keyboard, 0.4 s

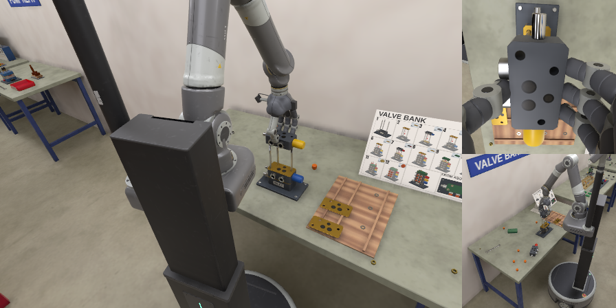R 127 589 916, 2 100 2, 61 -2 79, 53, tips 0 -42 175, 30 34 178, 0 34 178, -30 34 178. Base. Camera 860, -7 59 81, 99 12 0

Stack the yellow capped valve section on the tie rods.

> f17 x15
